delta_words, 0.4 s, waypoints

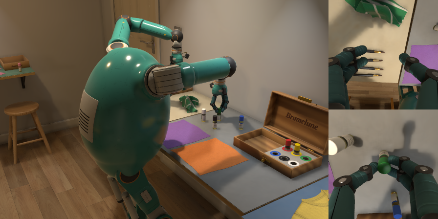R 279 728 1784, 1 100 0, 86 -1 51, 13, tips 0 -16 145, 12 16 147, -12 13 146. L 58 593 1942, 0 100 1, 51 1 -86, 56, tips 0 37 145, 12 -36 146, -12 -36 146. Base. Camera 796, -1 37 93, 100 2 0

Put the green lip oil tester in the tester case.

R up 50 near 1 close 13t500507498i500492497m500495498 L close 1t500499500i500500500m500500500 B500500500
